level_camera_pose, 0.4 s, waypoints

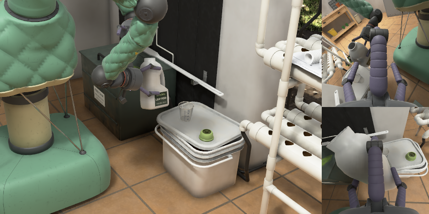R -13 741 1537, 72 34 60, 69 -31 -66, 94. L -131 659 1689, -8 17 -98, -100 -3 8, 102. Camera 1187, 1 49 87, 100 -2 0
R497685634572534560569469434094 L467665672492517402400497508102

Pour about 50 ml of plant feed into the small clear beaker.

R507690630589533530543456421085
